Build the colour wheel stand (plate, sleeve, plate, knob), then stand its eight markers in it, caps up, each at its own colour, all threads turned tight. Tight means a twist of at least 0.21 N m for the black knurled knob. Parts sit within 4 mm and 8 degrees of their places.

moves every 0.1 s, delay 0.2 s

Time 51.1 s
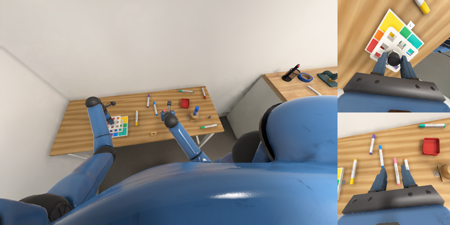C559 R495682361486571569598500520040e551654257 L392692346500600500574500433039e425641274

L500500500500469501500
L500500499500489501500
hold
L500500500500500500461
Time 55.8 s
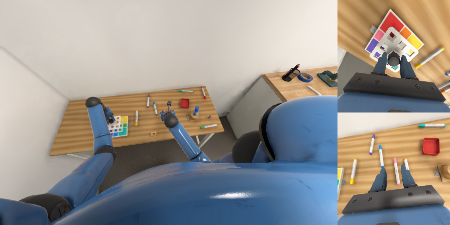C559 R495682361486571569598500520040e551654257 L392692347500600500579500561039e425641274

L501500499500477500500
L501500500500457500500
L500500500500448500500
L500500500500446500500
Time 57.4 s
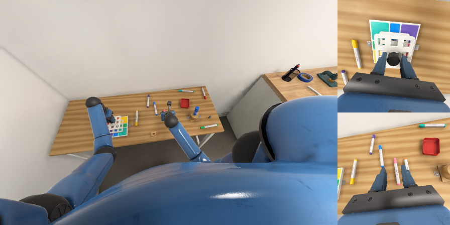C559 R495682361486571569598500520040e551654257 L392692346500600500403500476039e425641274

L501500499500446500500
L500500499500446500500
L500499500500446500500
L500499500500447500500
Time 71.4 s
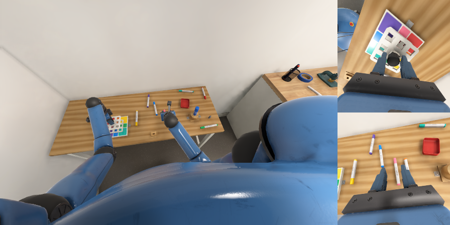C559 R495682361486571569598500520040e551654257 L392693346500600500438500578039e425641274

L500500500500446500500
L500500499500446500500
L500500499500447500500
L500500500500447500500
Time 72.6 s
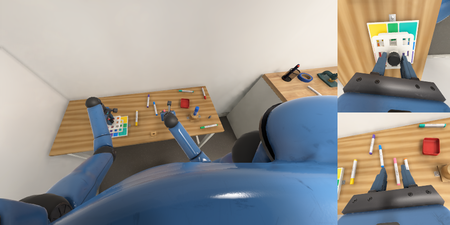C559 R495682361486571569598500520040e551654257 L392693346500600500502500400039e425641274

L500500500500446500500
L500500500500447501500
L500500500500450501500
L500500500500469500500
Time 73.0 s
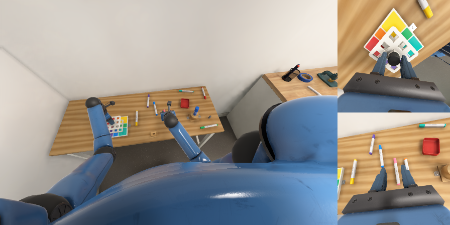C559 R495682361486571569598500520040e551654257 L392692346500600500581500442039e425641274

hold
hold
L500499500500500500461
hold
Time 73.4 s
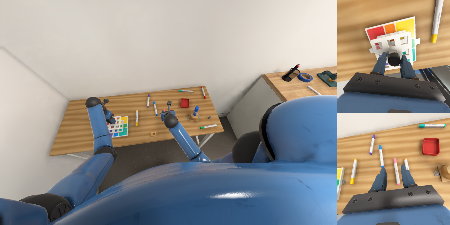C559 R495682361486571569598500520040e551654257 L392693346500600500597500476039e425641274

hold
hold
L499500500
hold
L499500500500503500500
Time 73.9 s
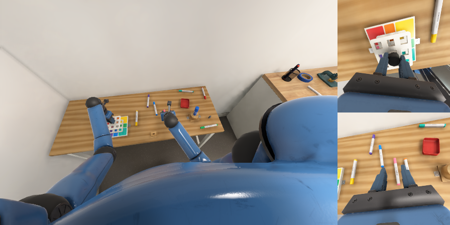C559 R495682361486571569598500520040e551654257 L392692346500600500597500476031e425641274

L499500500500520500500
L499500500500539500500
L499500500500547500500
L499500500500548500500
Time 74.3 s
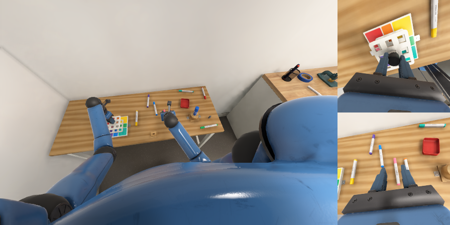C559 R495682361486571569598500520040e551654257 L392692346500600500585500448031e425641274

L499500500501549500500
L499500500501549500500
L499500500500549500500
L499500500500548500500
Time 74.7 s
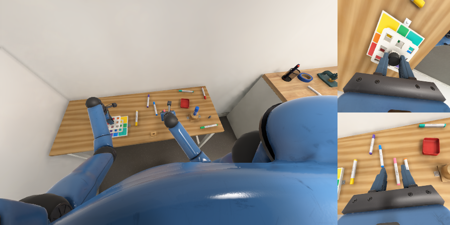C559 R495682361486571569598500520040e551654257 L392692346500600500528500404031e425641274

L499500500500548500500
L499500500500549500500
L499500500500549500500
L499500500500549500500
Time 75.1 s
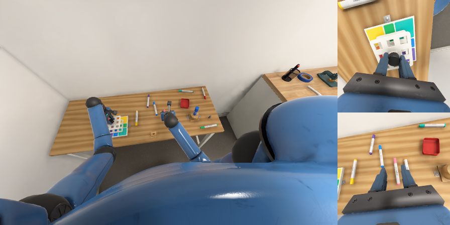C559 R495682361486571569598500520040e551654257 L392692346500600500456500410031e425641274

L499500500500549500500
L499500500500547500500
L499500500500542500500
L499500500500536500500
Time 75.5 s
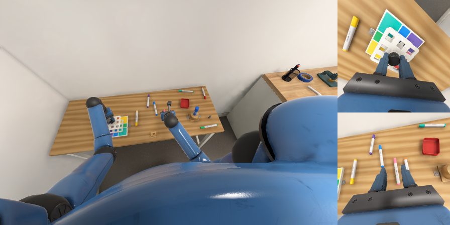C559 R495682361486571569598500520040e551654257 L392693346500600500411500455031e425641274

L499500500500533499500
L499500500500532499500
L499500500500532500500
L499500500500532500500
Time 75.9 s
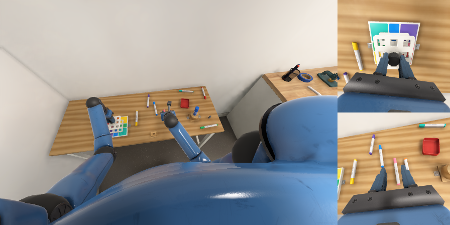C559 R495682361486571569598500520040e551654257 L392693346500600500401500514031e425641274

L499500500500532500500
L499500500500532500500
L499500500500532500500
L499500500500530500500
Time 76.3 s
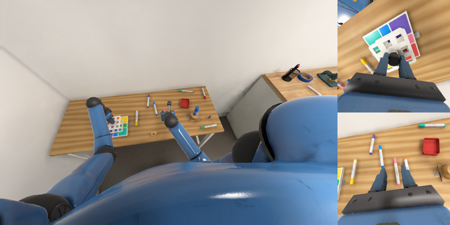C559 R495682361486571569598500520040e551654257 L392693346500600500419500559031e425641274

L499500500500519500500
hold
hold
L499500500500510500500
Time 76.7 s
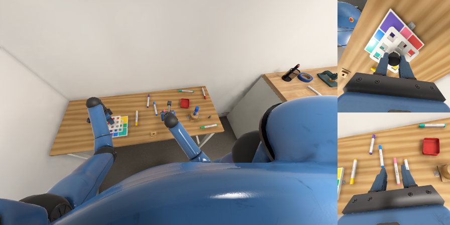C559 R495682361486571569598500520040e551654257 L392693346500600500439500579031e425641274

L499500500500518500500
L499500500500513500500
hold
hold
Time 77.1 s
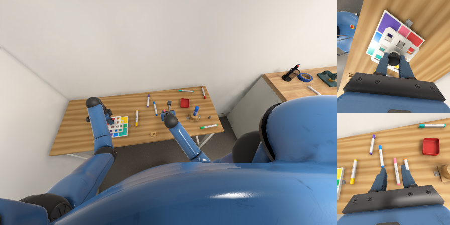C559 R495682361486571569598500520040e551654257 L392693346500600500452500588031e425641274

L499500500500510500500
L499500500500518500500
L499500500500514500500
hold
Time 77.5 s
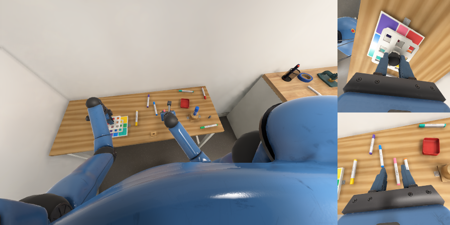C559 R495682361486571569598500520040e551654257 L392693346500600500465500594031e425641274

hold
L500500500500514500500
L500500500500527500500
L500500500500530500500
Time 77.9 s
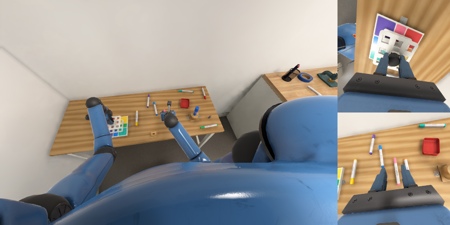C559 R495682361486571569598500520040e551654257 L392693346500600500472500596031e425641274

L500500500500531500500
L500500500500532500500
L501500500500530500500
L501500499500519500500
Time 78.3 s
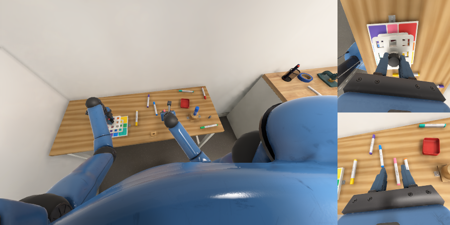C559 R495682361486571569598500520040e551654257 L392693346500600500521500598032e425641274

L501500499500508500500
hold
hold
L500500500500501500511
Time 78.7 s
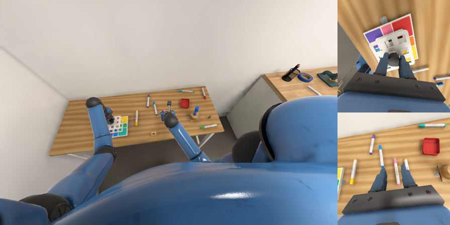C559 R495682361486571569598500520040e551654257 L392693346500600500537500593031e426641274

hold
hold
hold
hold
hold
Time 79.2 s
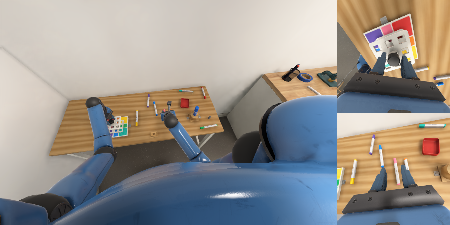C559 R495682361486571569598500520040e551654257 L392693346500600500538500593042e425641274

R504500500500500500497 L500496499
R510501498 L500489499
R521503496500505500500 L497480497501500501500
R534507494499512500500 L491469493503500504500
R543511493499520500500 L482469485508501512500
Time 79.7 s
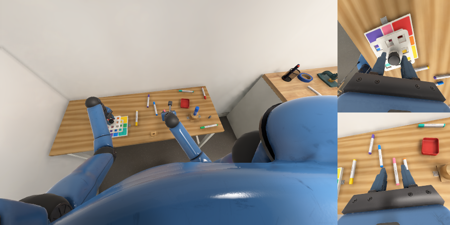C559 R497682361486571569598500520040e552654256 L392691346500600500538500592042e426641274

R548513491498529499500 L470478477515501523500
R550514490498535499500 L462486471517501530500
R548514489498537500500 L460489469514501534500
R547514489498538500500 L464490470510500532500
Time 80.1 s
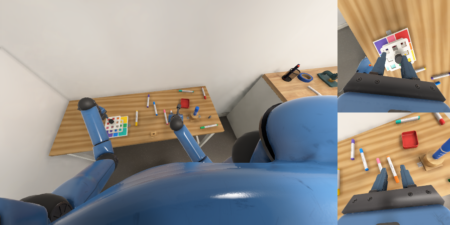C559 R518687357511573568599500484037e555653251 L381678338475595517540494592042e432649258

R547515489498538500500 L470492474507500525500
R546516489499537501500 L476496480504500517500
R545517489499537501500 L485499486501500509500
R545517488498537501500 L492500492
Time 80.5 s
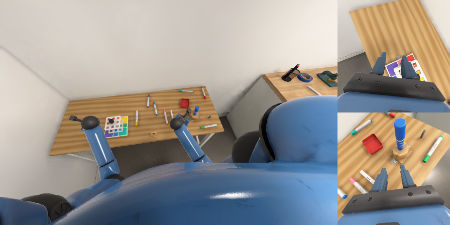C559 R539694352544575550574500433037e552654255 L367674326439574529542499591042e440653241

R544517487499534501500 L497500497
R540517488499527501500
R535515491499517501500
R526512495500509500500
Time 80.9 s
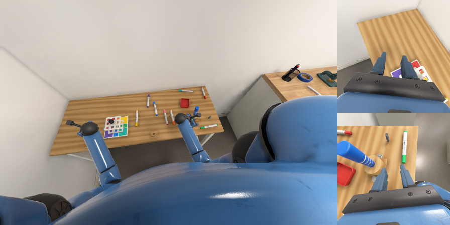C559 R556701347560576523536500407037e550654259 L364674323436571530542500591042e441653239

R516509497
R508505499
hold
hold
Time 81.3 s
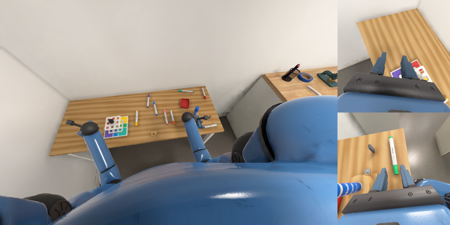C559 R568707345563577512519500402037e549654260 L364674323436571529542500591042e440653239

hold
R504507500
R509514499
R509516500
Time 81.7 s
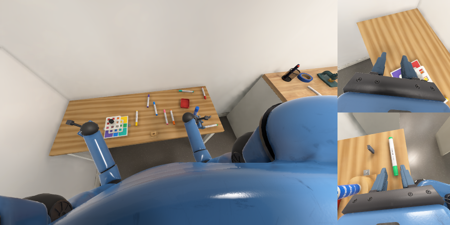C559 R569707345563577512519500402037e549654260 L364674323436571529542500591042e441653239

R507516500
R505512501
R503507501
R501503500
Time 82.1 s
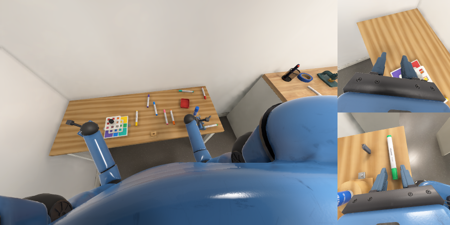C559 R573715345563577512519500402037e549654261 L364674323436571529542500591042e440653239

hold
hold
R500500500500499500463
hold
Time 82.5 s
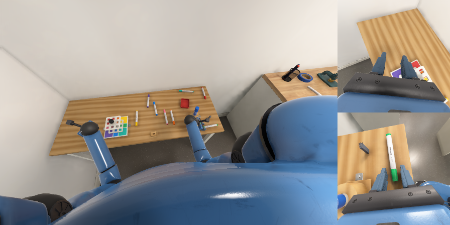C559 R573716345563577512519500402037e549654261 L364674323436571529542500591042e441653239

hold
hold
hold
hold
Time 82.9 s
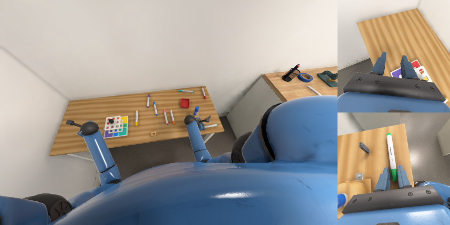C559 R573716345563577513520500402016e549654260 L364674323436571529542500591042e441653239

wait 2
R498492500
R492485500
R478480500
R463477501
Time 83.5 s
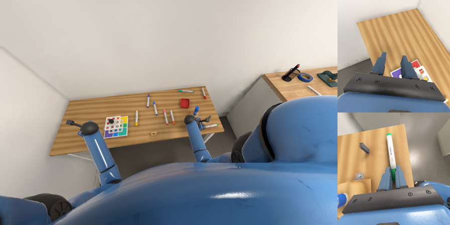C559 R572714345563577513520500402015e549654260 L364674323436571529542500591042e440653239

R452476502
R446477502
R444479502
R444481502501500501500
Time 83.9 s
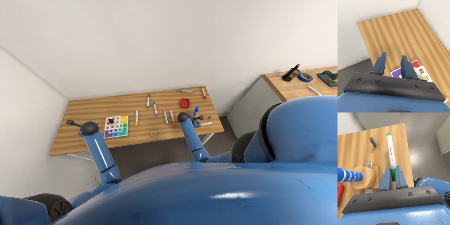C559 R555704346563576513520500402015e547654265 L364674323436571529542500591042e440653239

R443481503504499502500
R442481504509497503500
R441481506517494506500
R440481508523492510500
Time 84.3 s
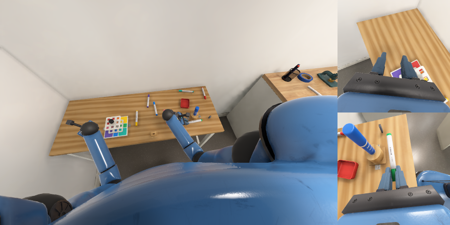C559 R530695347562576518522505403015e540653272 L364674323436571529542500591042e441653239

R439482508525490517500
R437482508525488524500
R435483507521487529500
R434483506515487533500
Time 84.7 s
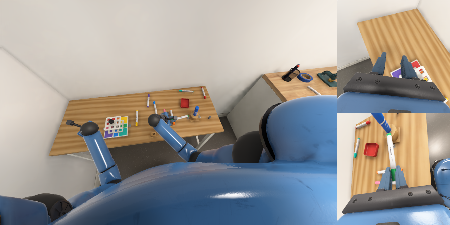C559 R507688349547575546529537411015e539653270 L364674323436571529542500591042e441653239

R433483504508487536500
R432483502502486538500
R432483500494486538500
R434483499487486536500
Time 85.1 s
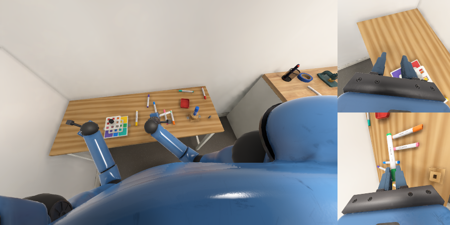C559 R477680352500573568517567428015e541653266 L364674323436571529542500591042e440653239

R436484497480486532500
R437484495475485527500
R438484495471485522500
R440484495468485517500
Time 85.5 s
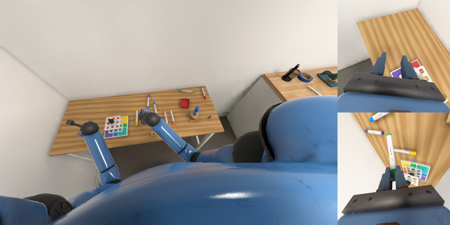C559 R445673351444570544498553415015e533651275 L364674323436571529542500591042e440653239

R441484495471487510500
R443485497476490505500
R451489498484494502500
R461493499492497501500 L500500499
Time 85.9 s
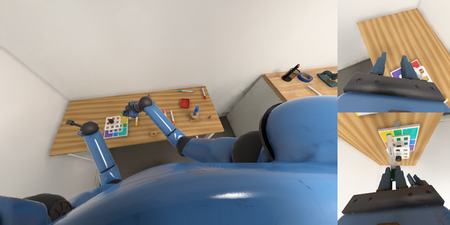C559 R418666348425566501510512401015e515640294 L364674323436571529542500591042e440653239

R472498499496498500500
R483501500
R493501501
hold
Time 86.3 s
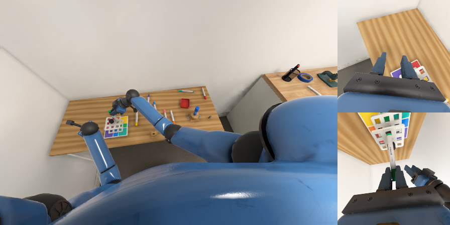C559 R404665348425565489515500401015e507633300 L364674323436571529542500591042e441653239

hold
hold
R500503500500501501500
R500507500
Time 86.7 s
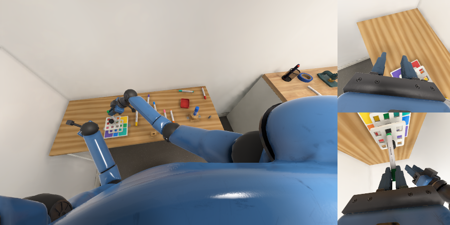C559 R402665348425565489515500401015e505631301 L364674323436571529542500591042e441653239

R500510500500500501500
R501512500
R501514500
R500518500
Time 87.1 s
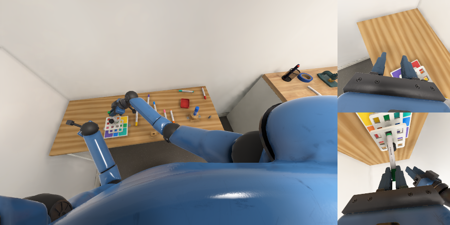C559 R402669348424564489514500401015e505632300 L364674323436571529542500591042e441653239

R500522500
R500524499
R500522500
R500518500
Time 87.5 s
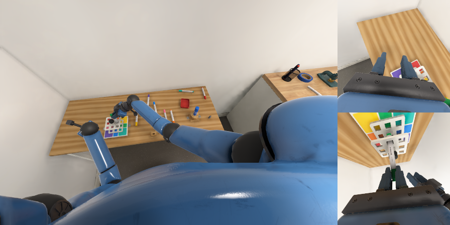C559 R402679348424564489514500401015e505631301 L364674323436571529542500591042e441653239

R501512500
R501508500
R500504500
R500502499
